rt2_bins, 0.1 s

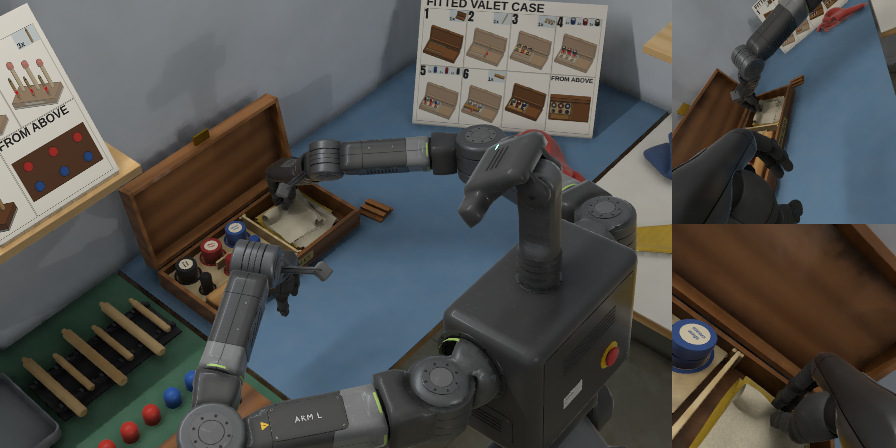R 730 -114 46, 14 0 -99, 99 0 14, 0, tips 15 37 125, 21 51 126, 5 52 126, -10 42 56, -22 42 51. L 429 157 182, 0 1 -100, -57 82 1, 33, tips 15 -23 124, 24 -71 125, 7 -70 125, -10 -40 66, -21 -39 59. Base. Camera -484 926 1496, 51 -51 -69, -73 -68 -5

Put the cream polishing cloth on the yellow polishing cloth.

0 129 128 127 128 127 128 255 128 128 128 128 128 128 128 128 128 128 128 128 128 128 128 128 128 128 128 128 128 169 128 128 128 128 128 128 128 128 128 128 128 128 128 128 128 128 128 128
